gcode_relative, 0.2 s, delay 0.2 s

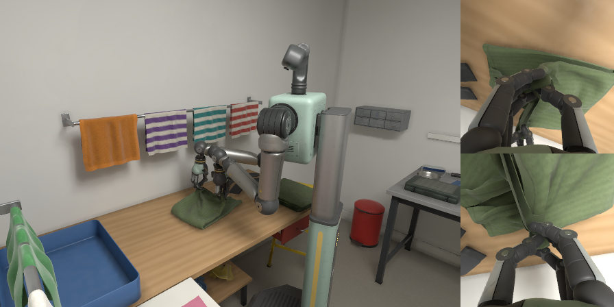R 588 -11 893, 8 -1 -100, 47 88 3, 0, tips 0 2 140, 23 -3 142, 0 16 149, -23 -7 140. L 417 30 894, 4 -15 -99, 4 99 -15, 0, tips 0 3 140, 23 3 141, 0 -14 146, -23 -6 144. Base. Camera -259 1199 1550, 45 -84 -30, -88 -47 1

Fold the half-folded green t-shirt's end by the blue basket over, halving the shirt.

T1 G91 G1 X-3.8 Y-21.5 Z-15.3 A0.1 B1.5 C0.0 S0.0
T2 G91 G1 X-4.0 Y-21.2 Z-15.5 A0.6 B1.0 C0.0 S0.0
